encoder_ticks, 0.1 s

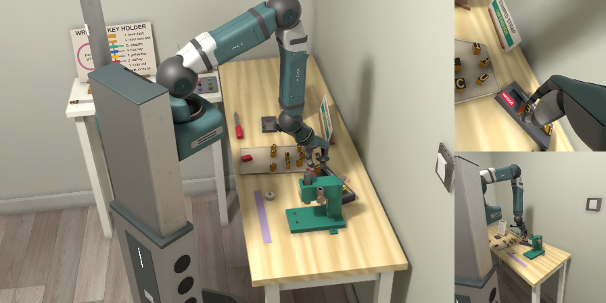R joints 22 62 121 -36 -10, 466 -153 73, -9 -8 -99, 97 -24 -7, 8, tips 15 31 125, 15 64 126, 7 44 68. Torso joints 817. Base. Camera -763 -1200 1275, 52 64 -57, 74 -67 -7
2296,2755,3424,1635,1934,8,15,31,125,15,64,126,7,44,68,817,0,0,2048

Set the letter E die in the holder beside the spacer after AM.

2339,2764,3367,1688,1931,0,15,37,124,15,59,124,6,44,68,817,0,0,2048
